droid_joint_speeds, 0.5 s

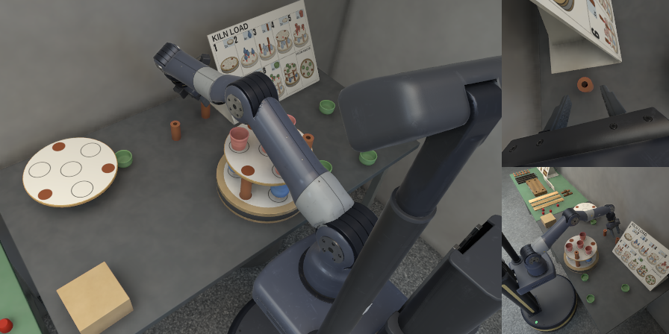R joints -4 70 29 -28 79 89, 738 -61 93, 8 -46 -88, -98 -18 0, 53. Torso joints 426. Base. Camera -151 501 974, 48 -44 -75, -61 -79 7

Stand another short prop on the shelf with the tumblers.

[0.03, 0.05, 0.00, -0.01, -0.05, 0.00, 0.51, 0.000, 0.000, 0.000, 0.000]
